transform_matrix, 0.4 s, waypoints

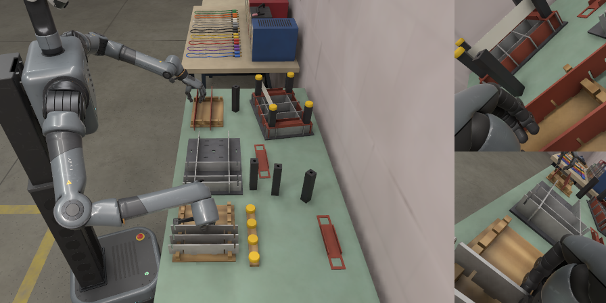R 402 -404 61, 0 0 -100, 31 95 0, 0, tips 16 39 123, 24 54 124, 6 54 124, -13 54 122. L 579 381 84, 0 0 -100, -95 32 0, 30, tips 17 -24 124, 26 -70 125, 6 -70 125, -15 -70 121. Base. Camera 239 -1153 1044, 24 73 -64, 95 -32 -1
right matrix: -0.950 0.312 0.003 0.402 0.312 0.950 -0.002 -0.404 -0.003 -0.001 -1.000 0.061; gripper: 0.000; thumb: 0.016 0.039 0.123; index: 0.024 0.054 0.124; middle: 0.006 0.054 0.124; ring: -0.013 0.054 0.122
left matrix: -0.318 -0.948 0.003 0.579 -0.948 0.318 -0.002 0.381 0.000 -0.004 -1.000 0.084; gripper: 0.030; thumb: 0.017 -0.024 0.124; index: 0.026 -0.070 0.125; middle: 0.006 -0.070 0.125; ring: -0.015 -0.070 0.121
base: 0.000 0.000 0.000

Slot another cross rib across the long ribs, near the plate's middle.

right matrix: -0.949 0.315 0.003 0.405 0.315 0.949 -0.002 -0.398 -0.004 -0.001 -1.000 0.111; thumb: 0.020 0.064 0.112; index: 0.023 0.040 0.118; middle: 0.006 0.048 0.121; ring: -0.013 0.048 0.120
left matrix: -0.318 -0.948 0.004 0.579 -0.948 0.318 -0.002 0.381 0.000 -0.004 -1.000 0.084; thumb: 0.017 -0.023 0.124; index: 0.026 -0.071 0.125; ring: -0.015 -0.070 0.120
